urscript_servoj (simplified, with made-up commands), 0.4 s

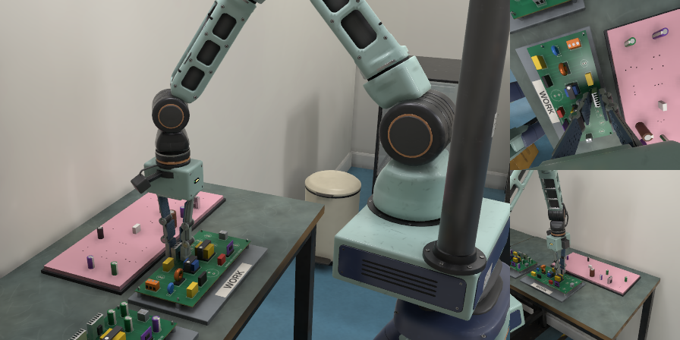R joints -1 35 23 117 -25 33 -57, 437 147 34, 1 0 -100, 99 15 1, 20. Torso joints 354. Base. Camera -236 931 630, 49 -78 -39, -85 -53 0
servoj([-0.0177, 0.6072, 0.3987, 2.0371, -0.4314, 0.5719, -0.9976])
rq_move(218)
set_torso([0.354])
set_base([0.000, 0.000, 0.0000])

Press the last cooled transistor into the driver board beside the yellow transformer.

servoj([0.0147, 0.5527, 0.4357, 2.0337, -0.3949, 0.6295, -1.0302])
